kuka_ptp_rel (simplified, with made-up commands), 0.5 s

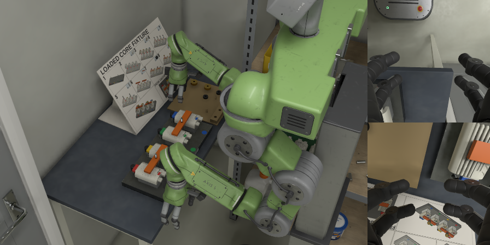R joints 12 -5 57 54 135 129 15, 528 -288 107, 5 0 -100, -28 96 -1, 41, tips 19 -31 132, 18 27 130, -18 27 131, -18 -27 131. L joints 0 -54 53 111 55 -142 -34, 276 197 103, -1 0 -100, 0 100 0, 80, tips 19 48 146, 18 -48 146, -18 -48 146, -18 48 147. Torso joints 833. Base. Camera -150 957 1355, 33 -63 -70, -89 -45 -2

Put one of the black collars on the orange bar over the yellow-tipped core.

R: PTP_REL {A1 18.14, A2 4.67, A3 -6.33, A4 -8.81, A5 14.72, A6 -11.53, A7 -46.00}
R: GRIP(29.4)
R: SET_thumb({thumb_x 0.0, thumb_y 3.9, thumb_z 0.1})
R: SET_index({index_x 0.0, index_y -0.2, index_z 0.9})
R: SET_middle({middle_x 0.0, middle_y 0.1, middle_z 0.9})
R: SET_ring({ring_x 0.0, ring_y -0.8, ring_z 0.0})
L: PTP_REL {A1 -0.01, A2 0.14, A3 0.07, A4 -0.21, A5 0.05, A6 -0.07, A7 0.06}
L: GRIP(80.2)
